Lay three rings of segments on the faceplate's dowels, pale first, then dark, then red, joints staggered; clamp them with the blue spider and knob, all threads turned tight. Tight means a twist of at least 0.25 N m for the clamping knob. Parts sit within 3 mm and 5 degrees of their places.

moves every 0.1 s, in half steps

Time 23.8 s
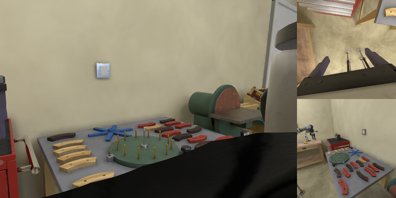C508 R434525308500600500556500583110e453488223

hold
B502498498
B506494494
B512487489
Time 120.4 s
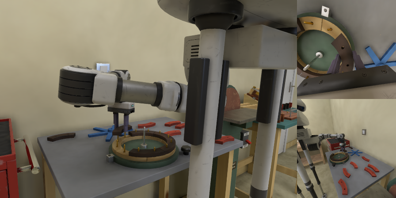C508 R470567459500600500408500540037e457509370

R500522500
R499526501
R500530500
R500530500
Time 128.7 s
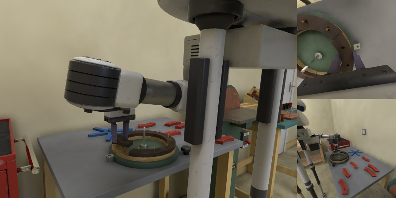C508 R473569431500600500419500441037e473505341

R500526500
R500530500
R500528500
R500524500
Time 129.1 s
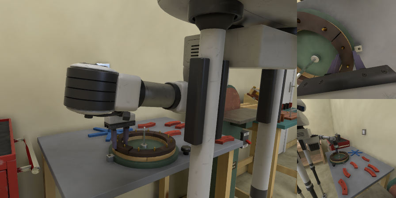C508 R473575431500600500419500441037e472508341

R500514500
hold
hold
R500502500500500500513
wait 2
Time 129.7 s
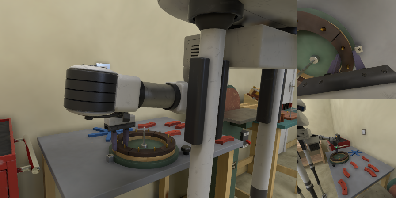C508 R473576431500600500419500441037e472509341

hold
hold
hold
R500492500
R500478500
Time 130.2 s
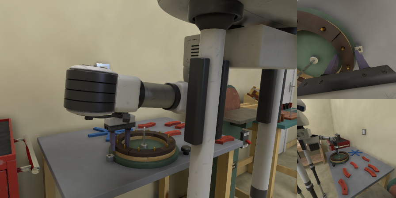C508 R473576431500600500419500441050e472509341

R501462510500494500500
R505450528500488500500
R512454552500478500500
R519472579500468500500
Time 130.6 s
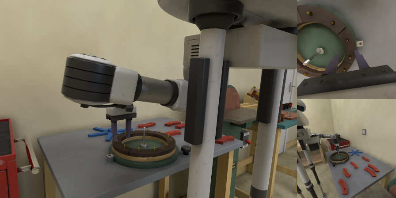C508 R475566436500600500425500434050e469503347

R524490602500458500500
R528498618500452500500
R530500625500448500500
R529500628501446499500
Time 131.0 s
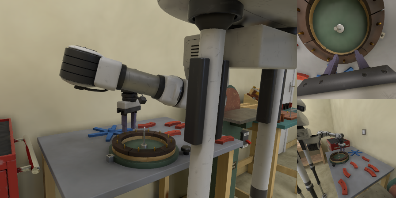C508 R480565460500600499451499413050e458497374

R529502628501446499500
R529502628500446500500
R529500628501446501500e501494636
R529500628501446501500e511500632
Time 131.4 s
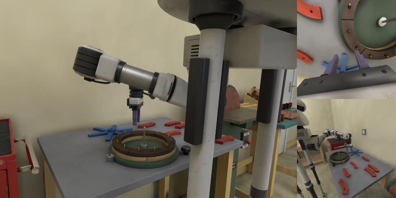C508 R487565487500600499488499401050e456494404

R528502626501446501500e520504626
R528502626501446501500
R529502628501448501500
R528506626500448500500
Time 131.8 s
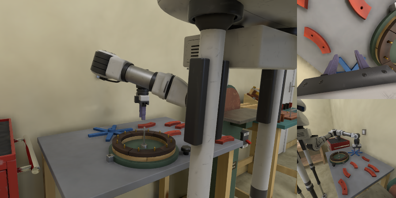C508 R493565514500600499527499404050e462495431

R527518616500450500500
R523536601501456501500
R516544577501468501500
R506538550503478500500
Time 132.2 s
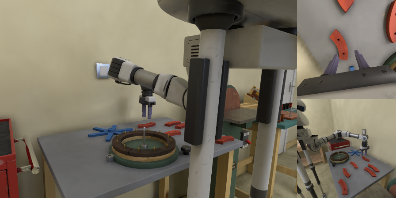C508 R498570534500600499554499416050e472500451

R501524527503488500500
R498510510
hold
hold
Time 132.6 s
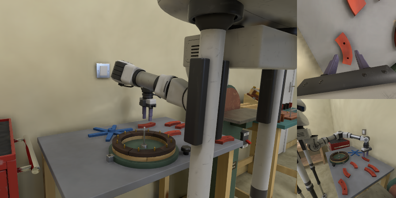C508 R499574539500600500560500420050e474502454

hold
hold
R501512499
R503526497
R503538497
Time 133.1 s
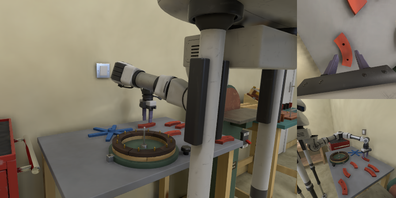C508 R499578539500600500560500420050e474504454

R501540499
R500534500
R500524500
R499512499
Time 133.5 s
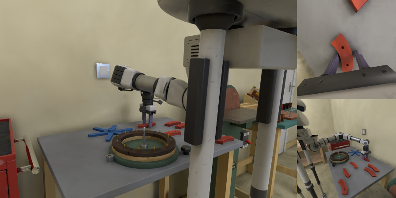C508 R499584539500600500560500420050e473507455

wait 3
R500500500500500500460
R500500500500500500460
R500500500500500500460
hold
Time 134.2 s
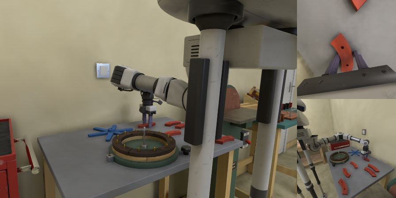C508 R499584539500600500560500420039e473507454

R500500500500500500461
hold
R500492500500502500500
R499480496500504500500
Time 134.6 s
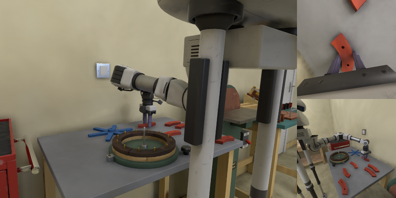C508 R499584539500600500559500419037e473507454

R495458483500510500500
R488430464500522500500
R480420439500540500500
R471428413499556499500
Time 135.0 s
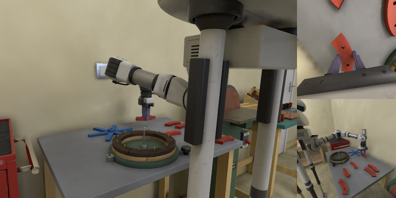C508 R497571531500600500545500411037e469499446

R465452395499568499500
R461476382499574499500e451488386
R461492376499578499500e453504381
R461498376499580499500
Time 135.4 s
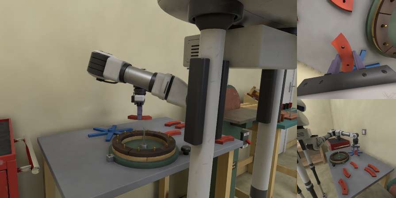C508 R488564504500600500487500401037e459496423

R461500376500580500500
R459502375500580500500
R459502375499580499500
R458500376497578500500
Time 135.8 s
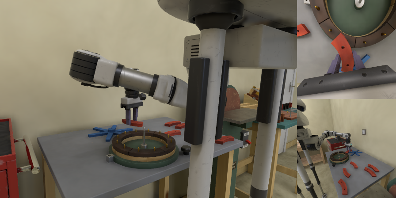C508 R479565478500600500434500424037e454498395

R459500378500578500500
R459500378500578500500
R465500386499572499500e530530376
R470500403497564500500
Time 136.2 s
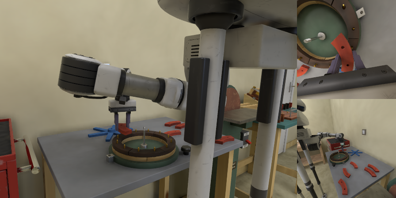C508 R471564453500600500405500469037e459502367

R477500428499548501500
R482500453500532500500
R490500473500518500500
hold
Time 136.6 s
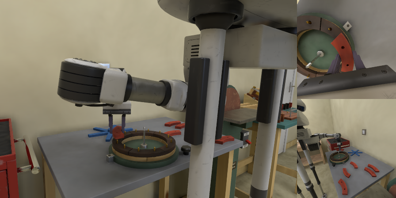C508 R468564444500600500401500490037e464505355

hold
hold
R499504501
R496508501499498499500
